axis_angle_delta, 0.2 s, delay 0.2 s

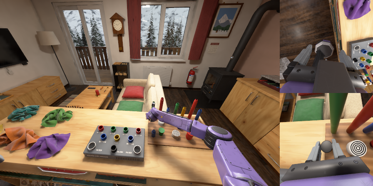R 678 -262 80, 59 -11 -80, -18 -98 0, 37. L 381 464 331, 0 0 -100, 72 -69 0, 94. Base. Camera 137 -23 711, 81 -22 -54, -26 -97 0

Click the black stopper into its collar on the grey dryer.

right position: -8.1 7.6 5.2; rotation: 0.01 0.04 1.00 8.4; gripper: 0.0
left position: 0.0 0.0 0.0
base: 0.0 0.0 0.0
